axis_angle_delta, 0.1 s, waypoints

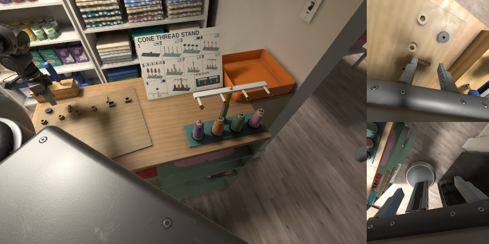R 361 -221 1270, 0 0 -100, 0 -100 0, 110. L 290 819 956, -2 0 -100, 48 88 -1, 44. Base. Head 29 54. Camera 113 36 1524, 51 29 -81, 49 -87 0

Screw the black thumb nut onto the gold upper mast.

right position: 0.1 0.0 0.0; rotation: -0.30 0.95 0.03 0.1
left position: -3.4 5.2 -3.0; rotation: -0.06 -0.50 0.86 1.4
base: 0.0 0.0 0.0
head: -0.7 0.0
